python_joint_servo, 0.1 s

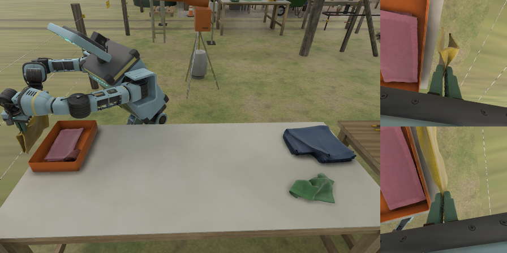R joints 120 36 -79 110 83 -95 24, 512 -138 185, 23 3 -97, 73 -67 15, 5. L joints 121 3 -79 49 93 -91 -86, 631 -6 181, -1 -22 -98, 73 -67 14, 6. Torso joints 383. Base. Camera 737 1311 931, -58 -57 -58, -70 71 1
right.servo_j([2.095, 0.636, -1.374, 1.921, 1.447, -1.664, 0.421])
right.gripper.move(0.005)
left.servo_j([2.112, 0.044, -1.374, 0.858, 1.627, -1.593, -1.498])
left.gripper.move(0.006)
torso.move(0.383)
base.move(0.000, 0.000, 0.000)

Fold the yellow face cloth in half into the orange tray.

right.servo_j([2.079, 0.622, -1.408, 1.975, 1.370, -1.664, 0.486])
right.gripper.move(0.003)
left.servo_j([2.064, 0.137, -1.365, 1.031, 1.597, -1.516, -1.436])
left.gripper.move(0.004)
